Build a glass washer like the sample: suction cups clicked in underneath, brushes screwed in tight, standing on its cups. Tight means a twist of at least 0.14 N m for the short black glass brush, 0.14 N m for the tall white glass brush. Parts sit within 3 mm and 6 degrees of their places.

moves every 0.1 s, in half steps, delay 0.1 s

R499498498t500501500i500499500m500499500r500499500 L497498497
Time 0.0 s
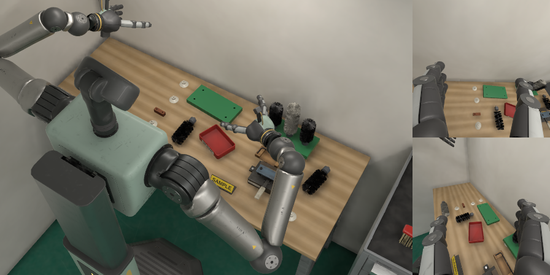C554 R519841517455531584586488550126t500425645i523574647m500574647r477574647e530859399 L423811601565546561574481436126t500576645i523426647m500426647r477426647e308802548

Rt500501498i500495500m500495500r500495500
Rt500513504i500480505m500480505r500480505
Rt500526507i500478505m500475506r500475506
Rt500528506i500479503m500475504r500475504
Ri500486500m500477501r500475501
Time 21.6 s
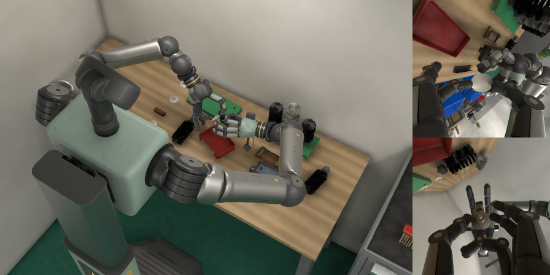C554 R499880540407509535464462415033t500473645i523531646m500524646r477478597e549841443 L495878542553567448577436496031t500526629i523422644m500478631r477422644e385836572

R522484482 L467496564518516506500t500486493i500499500m500519490r500499500e503434526
R515468487 L464506579528526508500i500501500m500520490r500501500e519408529
R497458500 L466516585532530510500t500485493m500521489e532400523
R478458511 L466524585534532513500i500502501r500502501e540406511
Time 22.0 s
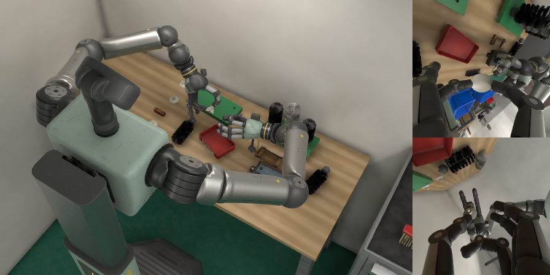C554 R504877537407509535464462415034t500473645i523531646m500525647r477478597e551839440 L489879554544575451578441479031t500526629i523420644m500478631r477420644e384823577

R472470513 L468528581534530513500e548422505
R478480511 L470532579534530513500e553436498
R488490505 L473536577535530515500e556448490
L474538576538530515500e557458487
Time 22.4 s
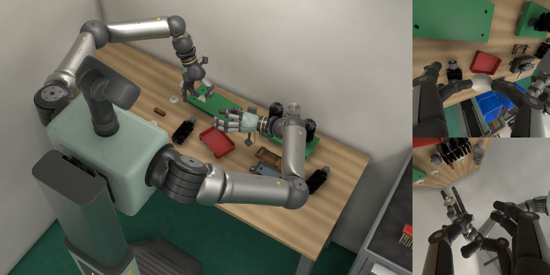C554 R500871540407509535464462415034t500473645i523531646m500525647r477478597e550839440 L482886572526589463574457448030t500526630i523422645m500478631r477422645e393806578

L476542572537528516500e558474486
L477544570537528516500e559478480
Re499504506 L478550567535528518500e562490478
L480550561534524516500
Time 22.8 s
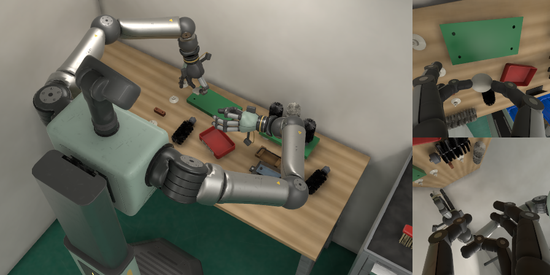C554 R499870540407509535464462415034t500473645i523531646m500525647r477478597e550839440 L477896589509598485563482424030t500526630i523422645m500478631r477422645e404799575

L485550541522514511500
L491536523508506504500
L494522508
hold
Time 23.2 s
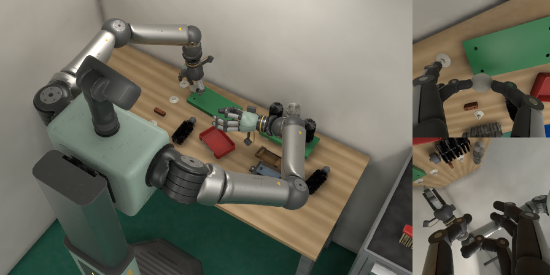C554 R499870540407509535464462415034t500473645i523531646m500525647r477478597e550839439 L474906600500600500554500416030t500526630i523422645m500478631r477422645e412801572

hold
L497498497
L497502497
L495520491
